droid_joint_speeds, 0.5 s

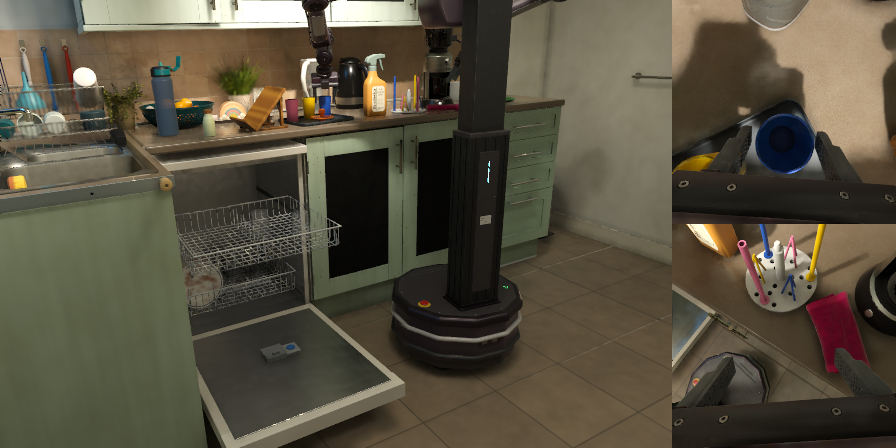R joints 61 79 -91 127 -37 -18 77, 403 -195 1060, 35 36 -87, 72 -70 0, 110. L joints 67 64 -97 87 -34 -11 92, 562 346 991, 44 -12 -89, -26 -97 0, 70. Torso joints 941. Base. Camera -1645 1081 1219, 89 -31 -33, -34 -94 -3

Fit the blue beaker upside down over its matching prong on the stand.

[0.00, 0.00, 0.00, 0.00, 0.00, 0.00, 0.00, 0.00, -0.01, -0.01, 0.00, -0.01, 0.00, 0.00, 0.00, 0.52, 0.000, 0.000, 0.000, 0.000]
